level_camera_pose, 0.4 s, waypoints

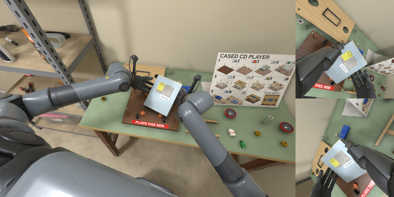R 102 512 424, -75 31 58, 55 77 31, 28, tips 58 103 74, 33 143 97, 6 151 104, -22 144 97. L 51 505 447, 93 30 -22, 10 -77 -63, 28, tips 58 -103 74, 33 -143 96, 6 -153 101, -22 -145 96. Base. Camera 1494, 0 80 60, 100 0 0
R526628356425531558555577531028t500500500i500500500m500500500r500500500 L513626362593530478510423437028t500500500i500500500m500500500r500500500 B500500500

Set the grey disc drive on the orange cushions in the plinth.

R525627356426529561555578529028i500499499m500500498r500500501 L513626361591531473508422437028i500501501r500501501
